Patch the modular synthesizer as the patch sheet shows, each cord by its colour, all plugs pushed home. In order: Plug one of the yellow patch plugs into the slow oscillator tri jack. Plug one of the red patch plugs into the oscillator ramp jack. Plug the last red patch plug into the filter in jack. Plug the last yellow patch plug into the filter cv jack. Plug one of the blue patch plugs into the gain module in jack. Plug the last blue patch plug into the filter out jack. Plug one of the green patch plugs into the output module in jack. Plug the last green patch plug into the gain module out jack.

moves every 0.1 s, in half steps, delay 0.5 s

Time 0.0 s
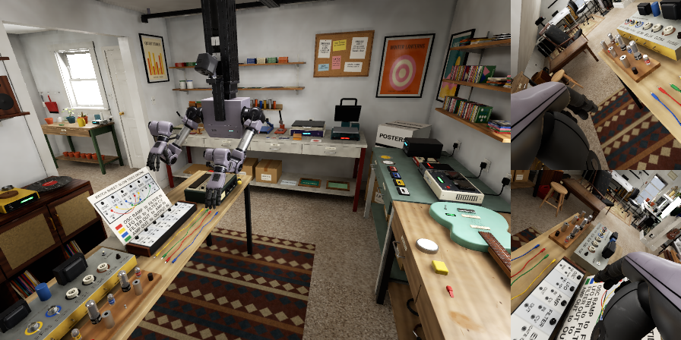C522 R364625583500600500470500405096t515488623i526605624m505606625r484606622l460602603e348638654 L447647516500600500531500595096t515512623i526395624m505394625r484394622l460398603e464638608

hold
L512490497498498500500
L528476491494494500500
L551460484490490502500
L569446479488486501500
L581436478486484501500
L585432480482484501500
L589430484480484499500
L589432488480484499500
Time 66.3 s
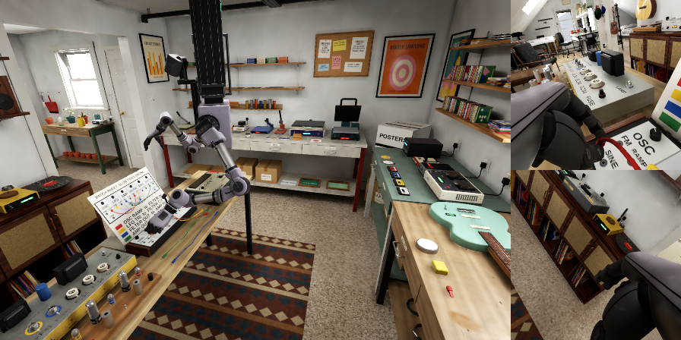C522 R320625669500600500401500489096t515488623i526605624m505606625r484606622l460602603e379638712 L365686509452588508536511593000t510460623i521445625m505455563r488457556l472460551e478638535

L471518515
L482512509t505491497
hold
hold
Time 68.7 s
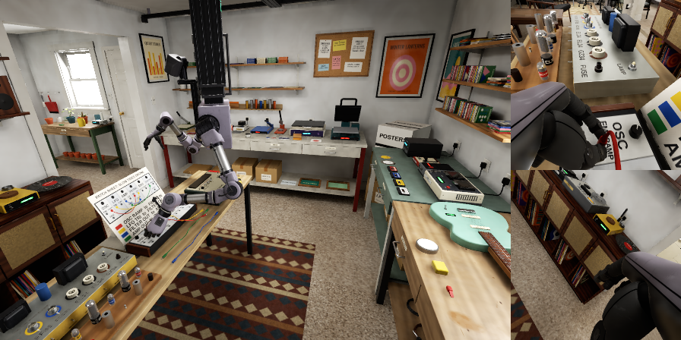C522 R320625669500600500401500489096t515488623i526605624m505606625r484606622l460602603e379638712 L357693514447581526518481597000t513462624i521444625m505455563r488457556l472460551e469645539

hold
hold
hold
hold
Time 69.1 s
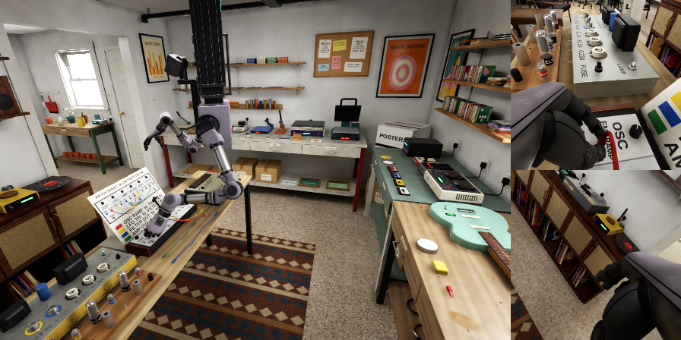C522 R320625669500600500401500489096t515488623i526605624m505606625r484606622l460602603e379638712 L357693514447581526518481597000t512461623i521445625m505455563r488457556l472460551e469645539

hold
hold
L502500500
L502496500
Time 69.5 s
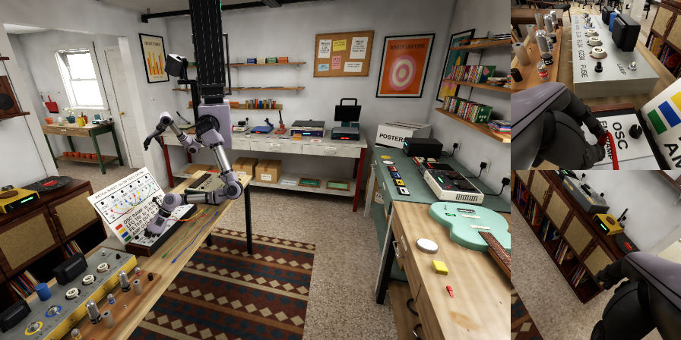C522 R320625669500600500401500489096t515488623i526605624m505606625r484606622l460602603e379638712 L357693514447581526518481597000t511461623i521445625m505455563r488457556l472460551e469645539

L502496500
L500496498t508486495i499513494
L500500498t508492498i499508497
L500504500
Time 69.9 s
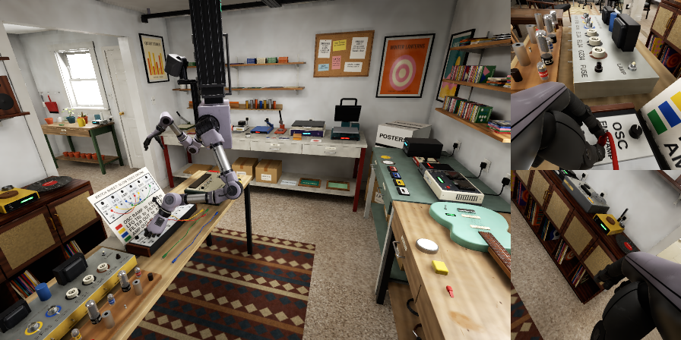C522 R320625669500600500401500489096t515488623i526605624m505606625r484606622l460602603e379638712 L358693514447581526518481597000t511461623i521445625m505455563r488457556l472460551e469645539

L500506500
L500506500
L500506500
Lt504488495i499512495
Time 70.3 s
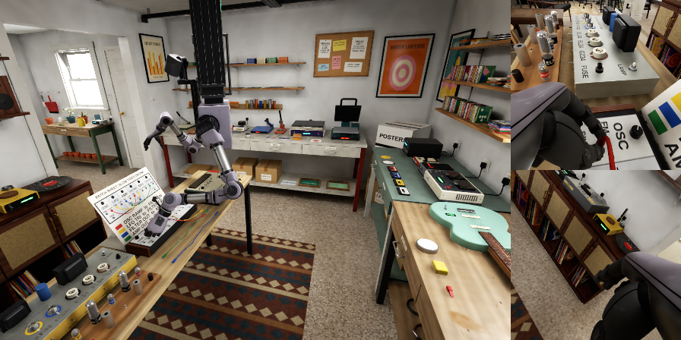C522 R320625669500600500401500489096t515488623i526605624m505606625r484606622l460602603e379638712 L358693514447581526518481597000t510460623i521444625m505455563r488457556l472460551e469645538

Lt504485494i499514494
Lt504483493i499516493
Lt504481492i498518492
Lt505479492i499520491
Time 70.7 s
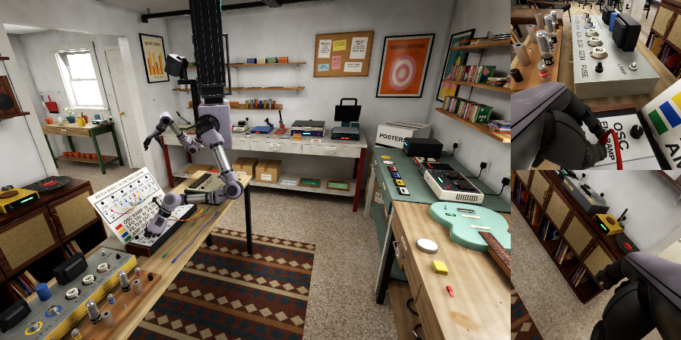C522 R320625669500600500401500489096t515488623i526605624m505606625r484606622l460602603e379638712 L358693514447581526518481597000t514461624i521443626m505455563r488457556l472460551e469645538

L502500500t505481493i499518492
L502496500t505483494i498517493
L502494500i499516493
L500492500t505489497i499511496
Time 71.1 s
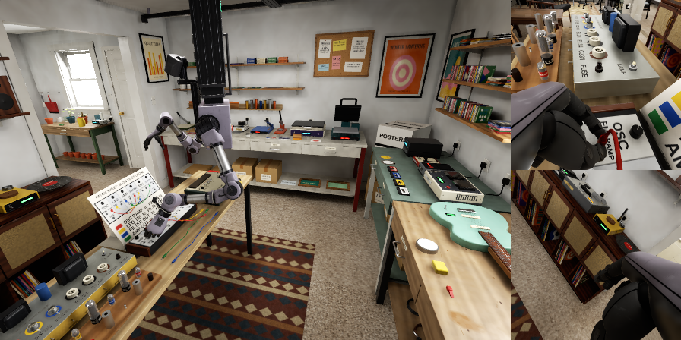C522 R320625669500600500401500489096t515488623i526605624m505606625r484606622l460602603e379638712 L358694514447581526518481597000t513461623i521444625m505455563r488457556l472460551e469645538

L500494500t505494498i499506497
Li499506498
Lm500500501r500501500
Lt503493498l500500501
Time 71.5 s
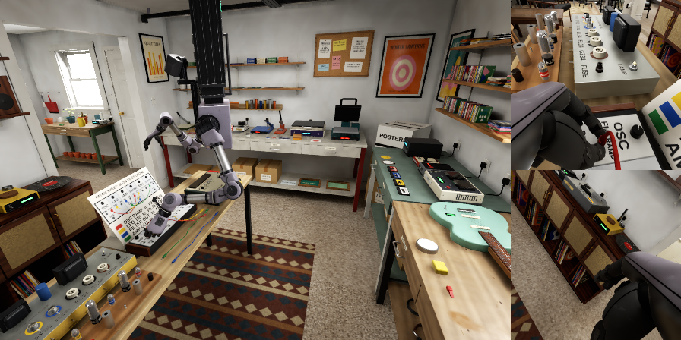C522 R320625669500600500401500489096t515488623i526605624m505606625r484606622l460602603e379638712 L358693514447581526518481597000t512460623i521444625m505455563r488457556l472460551e469645538

hold
hold
hold
hold
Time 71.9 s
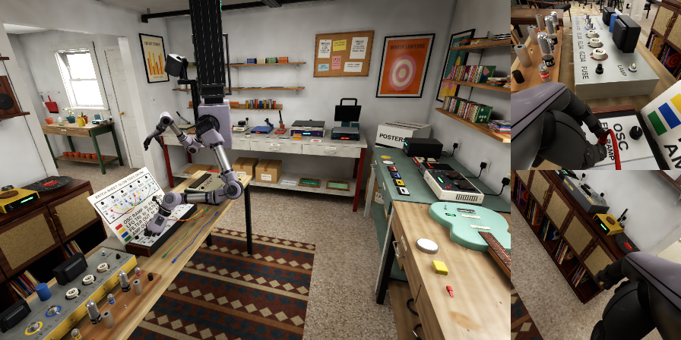C522 R320625669500600500401500489096t515488623i526605624m505606625r484606622l460602603e379638712 L358692514447581526518481597000t514461624i521443626m505455563r488457556l472460551e469645537

L500498500502500504500
L500498500504500508500
L500500500506500510500
L500500500508500510500
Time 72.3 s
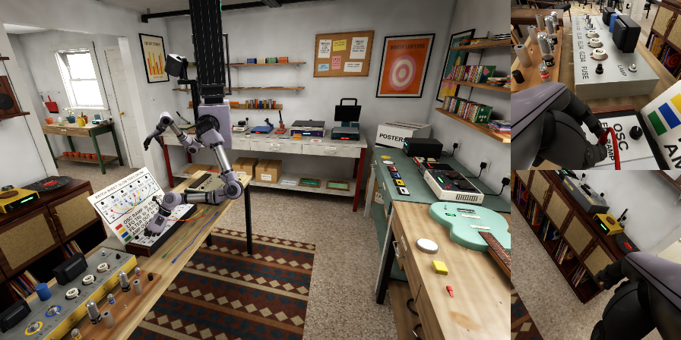C522 R320625669500600500401500489096t515488623i526605624m505606625r484606622l460602603e379638712 L358692514447581526518481597000t514462624i521443626m505455563r488457556l472460552e469645537

L502500500506500510500
L500498500504500508500t501493498m500500501r500500501
hold
L500500500
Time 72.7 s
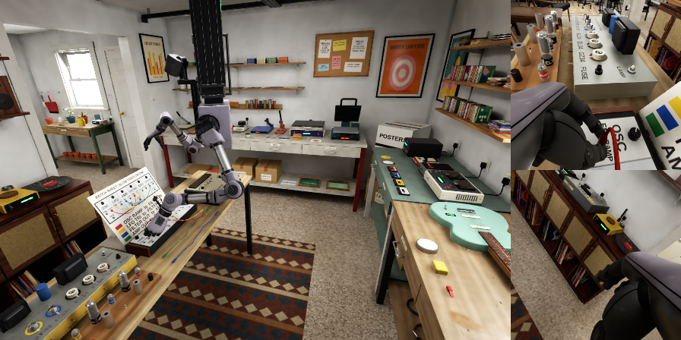C522 R320625669500600500401500489096t515488623i526605624m505606625r484606622l460602603e379638712 L358692514444578527519480596000t514462624i521443626m505455563r488457556l472460552e470644537

hold
hold
L500504500
L502508500
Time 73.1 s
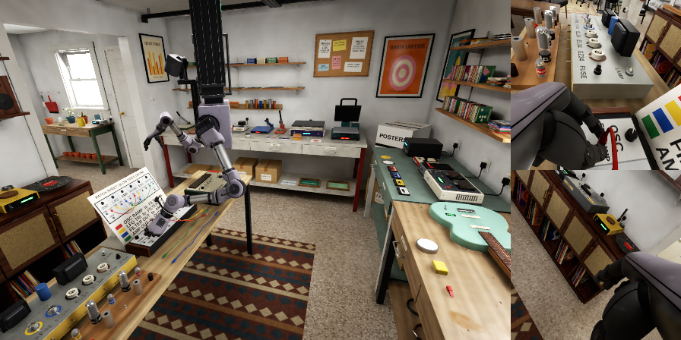C522 R320625669500600500401500489096t515488623i526605624m505606625r484606622l460602603e379638712 L358691514439573530520477595000t513461624i521443626m505455564r488458557l472460552e473642535

L502508500
L502508500
L500508500
L500508500
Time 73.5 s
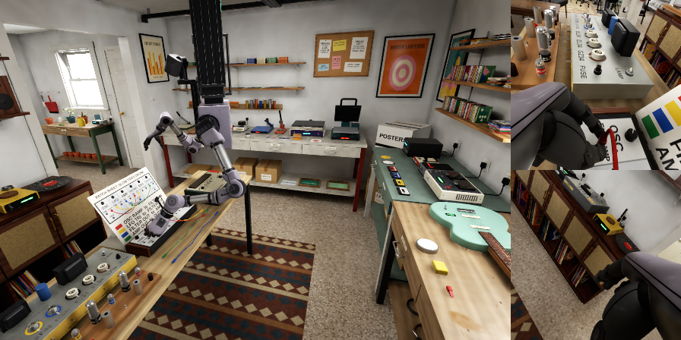C522 R320625669500600500401500489096t515488623i526605624m505606625r484606622l460602603e379638712 L358692514439573530520477595000t513461624i521443626m505455564r488457557l472460552e473641535

hold
hold
hold
L502504500t502491497i499509497
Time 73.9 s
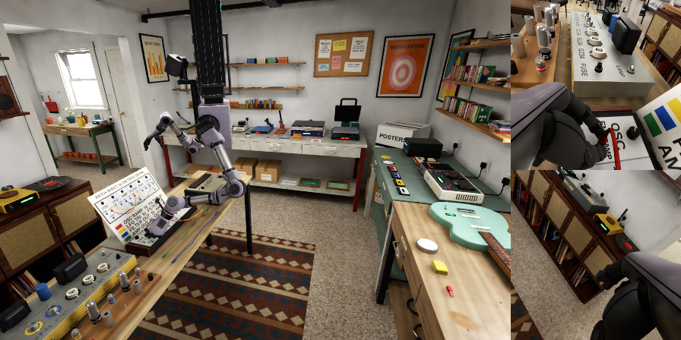C522 R320625669500600500401500489096t515488623i526605624m505606625r484606622l460602603e379638712 L358693514439573530520477595000t513461624i521443626m505455564r488457557l472460552e473642536

L502508500i499510496m500500499r500500499
L502512500t503490497l500500499
L502514500t503487496i499512496
L502516500t504485495i499513495m500500499
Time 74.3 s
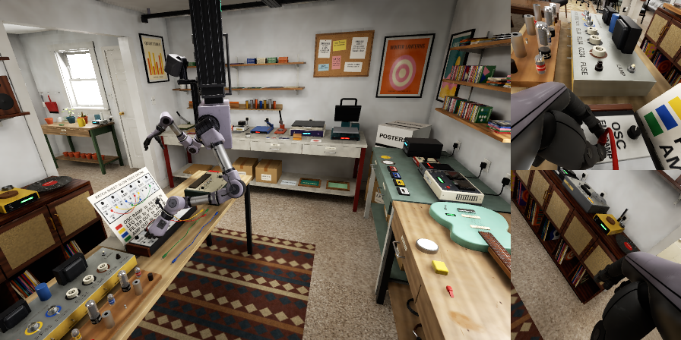C522 R320625669500600500401500489096t515488623i526605624m505606625r484606622l460602603e379638712 L358694514439573530520477595000t513461624i521443626m505455564r488457557l472460552e473642536

L502514500t504483493i499516493
L504514500t504481492i499518492
L504514500t504478491i499519491
L504514500t504477491i498520491
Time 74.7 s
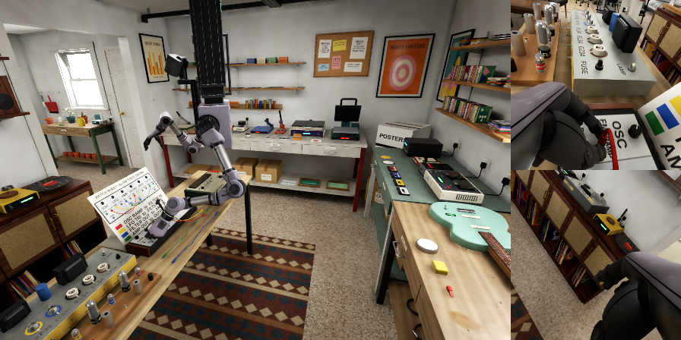C522 R320625669500600500401500489096t515488623i526605624m505606625r484606622l460602603e379638712 L358695514439573530520478595000t513462624i521444625m505455564r488457556l472460551e473642537

hold
Lt505478491
hold
Lt504483494i499515494
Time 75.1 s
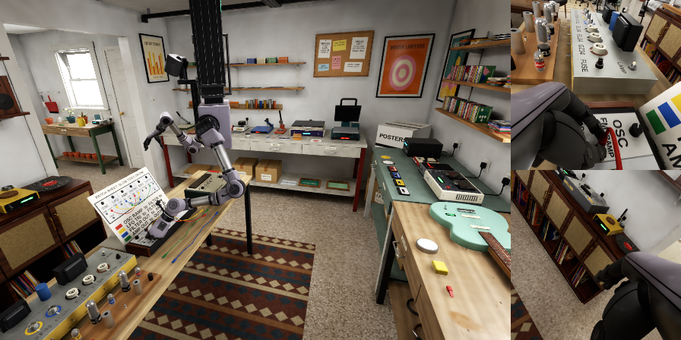C522 R320625669500600500401500489096t515488623i526605624m505606625r484606622l460602603e379638712 L358696514438573530520478595000t513461624i521445625m505455563r488458556l472460551e473643537

L504506500t501494498i499505498
L502500500t500501500i500499500
L500500500
L500496500t500501500
L500488498i500500499
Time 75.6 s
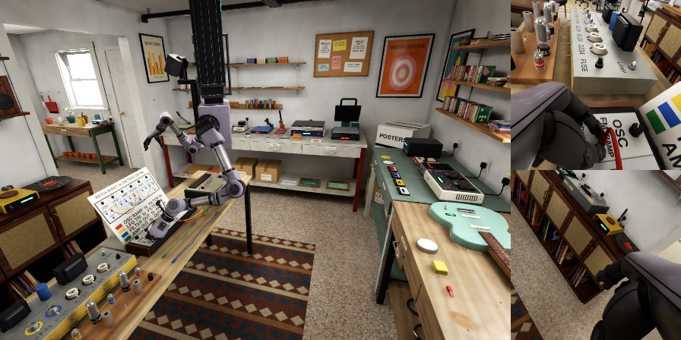C522 R320625669500600500401500489096t515488623i526605624m505606625r484606622l460602603e379638712 L358696514438573530520478595000t512461624i521445625m505455563r488458556l472460551e472643538

L500478494t500502500i500499500
L500478494i500499500
L498484498i500499500
L498490502
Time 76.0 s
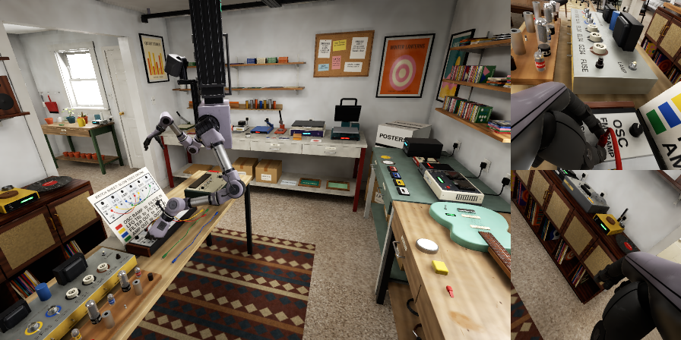C522 R320625669500600500401500489096t515488623i526605624m505606625r484606622l460602603e379638712 L358696514439573530520477595000t512463624i521443626m505455563r488458556l472460551e472643537

L500496500
Lt502500500m500501505r500502504l500501504
Lt502501500m500501506r500501505l501502505
Lt503499500i500501500m500501510r500502509l501502508
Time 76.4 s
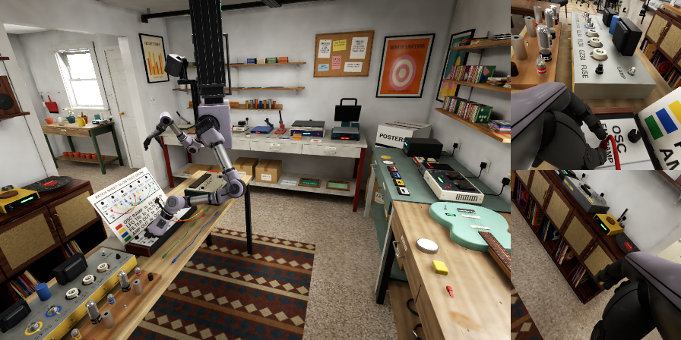C522 R320625669500600500401500489096t515488623i526605624m505606625r484606622l460602603e379638712 L358692513439573530520477595002t512465624i521442626m505455563r488458556l472460551e473641534

Lt502496500i500504500
Lm500500505
Li500504500
Lt500502500i499505500
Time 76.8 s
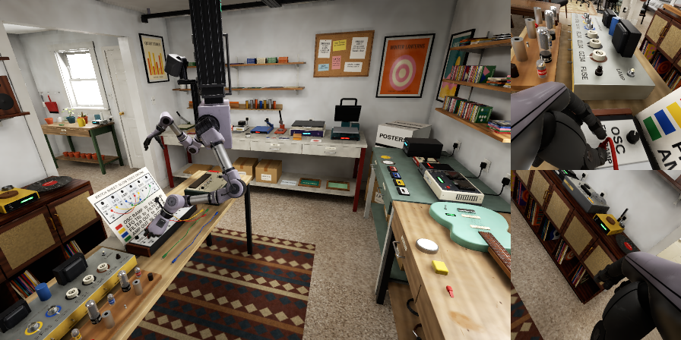C522 R320625669500600500401500489096t515488623i526605624m505606625r484606622l460602603e379638712 L358691513439573530520477595001t513465624i521442625m505456565r488459558l472461553e473641533

Lt501498499i500502499
Lt501493498i500505497m500500498r500500498l500500498
Lt501490497m500500497r500500497
Li500505498m500500497l500500497
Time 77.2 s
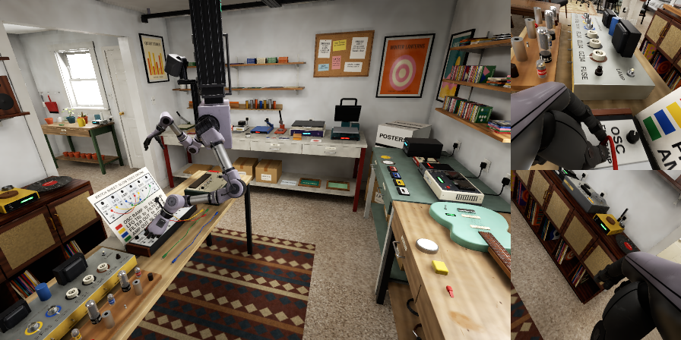C522 R320625669500600500401500489096t515488623i526605624m505606625r484606622l460602603e379638712 L358691513439573530520477595000t515463624i521445626m505457574r489460566l473462560e473641533

Lt501493498i499506498m500500497r500500497
Li499507498m500500497r500500497l500500498
L498502500m500500497l500500498
L500504500m500500497r500500497l500500498
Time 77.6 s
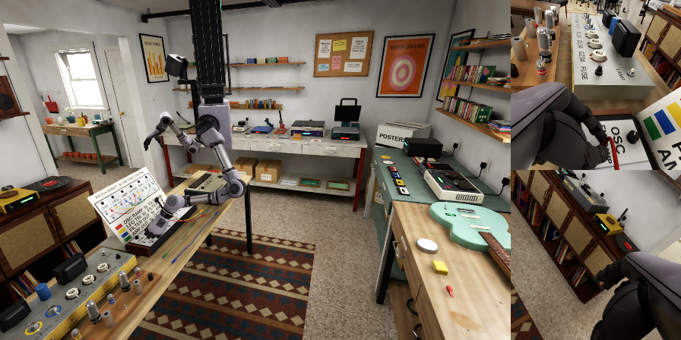C522 R320625669500600500401500489096t515488623i526605624m505606625r484606622l460602603e379638712 L358691513439573530520477595000t515463624i521446625m505456573r489460565l473462559e473641533

L502508500t501492498i499507497m500500497l500500498
L502514500t501491497i499509496m500500497r500499497l500499498
L504518500t501489497i499510496m500500497l500499498
L506520500t501490497i499508497l500499498
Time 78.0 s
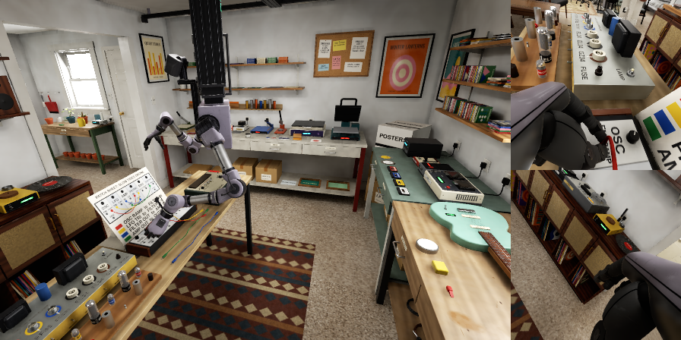C522 R320625669500600500401500489096t515488623i526605624m505606625r484606622l460602603e379638712 L358691513439573530520477595000t514462624i521446625m505456569r489460561l473462556e473641533

L506522500t501493498i500504498m500499499r500498500l500499499
L506524502m500499501r500499501l500499501
Lm500500502r500500502l500500502
hold
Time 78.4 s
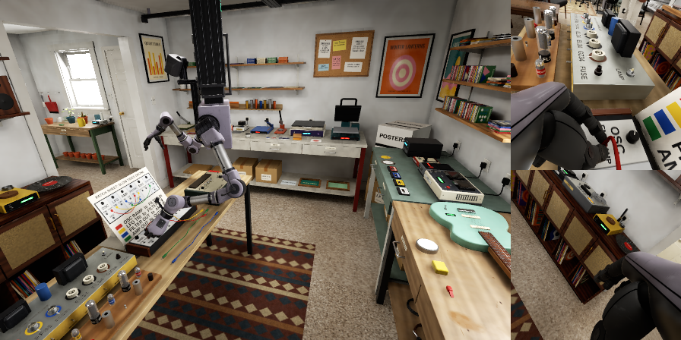C522 R320625669500600500401500489096t515488623i526605624m505606625r484606622l460602603e379638712 L358692513438573530520478595000t515463624i521448624m505456565r488459558l473462553e473641534

hold
L504516500m500500502r500500501
L506518500
hold
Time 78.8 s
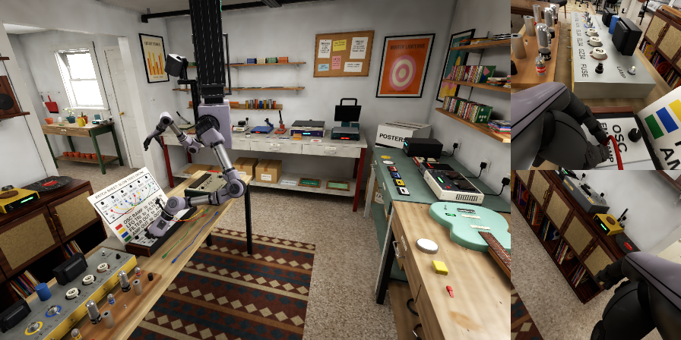C522 R320625669500600500401500489096t515488623i526605624m505606625r484606622l460602603e379638712 L358694513438573530521478595000t516464624i521448624m505455565r488458558l472461553e473641535

hold
L502508502t500494498i500503499
L500502502t500498500i500501500
L500502502t500501500i500500499
L500502500i500500499
Lt500501500i500499500
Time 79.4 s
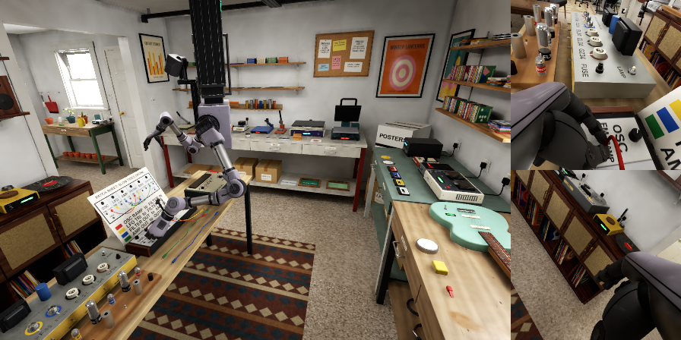C522 R320625669500600500401500489096t515488623i526605624m505606625r484606622l460602603e379638712 L358694513438572530521478595000t516464624i521448624m505456568r488458560l473461554e473641535

Lt500501500i500499500
Lt500503500i500497501
Lt501504500i501496500
Li501496500
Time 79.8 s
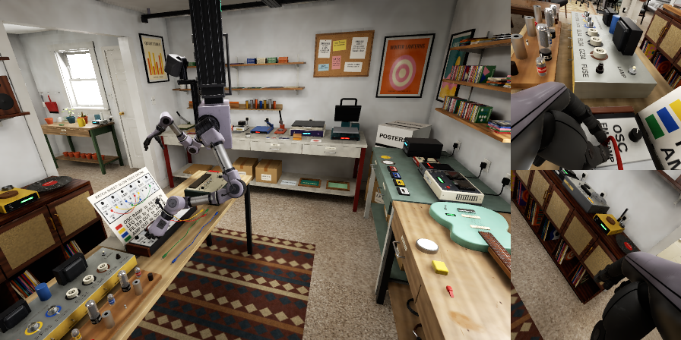C522 R320625669500600500401500489096t515488623i526605624m505606625r484606622l460602603e379638712 L358693513439573530520478595000t516465624i521447624m505456568r488458560l473461554e473641534

Lt500501500i500497500m500500501r500500501l500500501
R498498502 L502500498t499500500i500497501m500500504r500501504l500501503
R487484511502504508500 L520494491i500497501m500500505r500501505l500501504
R473466521503506516500 L541486480m500500504r500501504l500501504
R459448532505508520500 L557478473i500498501m500500503r500500503
